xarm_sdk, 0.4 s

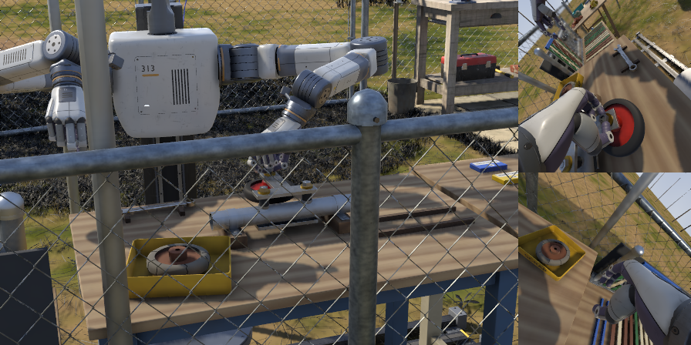R 609 -205 223, 0 0 -100, 100 0 0, 45, tips 15 17 124, 24 76 126, 6 77 125, -10 40 66, -21 39 59. L 470 211 102, 0 0 -100, -25 97 1, 5, tips 18 -33 106, 18 -60 108, 7 -45 63, -10 -42 56, -22 -42 51. Base. Camera 2090 -86 651, -94 16 -31, 17 98 -2
right.set_servo_cartesian([608.7, -205.4, 222.9, 179.9, 0.0, 89.8])
right.set_gripper_position(395)
right.move_thumb(14.7, 16.8, 124.1)
right.move_index(23.7, 76.2, 125.6)
right.move_middle(6.2, 76.7, 124.9)
right.move_ring(-9.8, 40.0, 65.9)
right.move_little(-21.3, 38.8, 59.3)
left.set_servo_cartesian([470.1, 211.4, 101.8, 179.7, -0.2, -165.4])
left.set_gripper_position(41)
left.move_thumb(18.0, -33.0, 106.0)
left.move_index(18.1, -59.9, 107.6)
left.move_middle(6.6, -45.4, 63.0)
left.move_ring(-9.7, -42.2, 56.0)
left.move_little(-21.8, -41.7, 50.7)
base.move(0.0, 0.0, 0.0)

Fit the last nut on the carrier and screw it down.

right.set_servo_cartesian([608.9, -205.1, 223.1, 179.9, 0.0, 89.8])
right.set_gripper_position(394)
right.move_thumb(14.8, 16.9, 124.2)
right.move_middle(6.3, 76.6, 124.9)
right.move_ring(-9.8, 40.1, 65.2)
right.move_little(-21.0, 38.9, 58.5)
left.set_servo_cartesian([468.7, 208.9, 101.6, 180.1, 0.1, -221.7])
left.set_gripper_position(0)
left.move_thumb(17.9, -38.4, 103.5)
left.move_index(19.0, -53.0, 104.0)
left.move_middle(6.7, -44.6, 63.6)
left.move_ring(-9.8, -42.3, 55.9)
left.move_little(-21.4, -41.2, 50.9)
base.move(0.0, 0.1, 0.0)
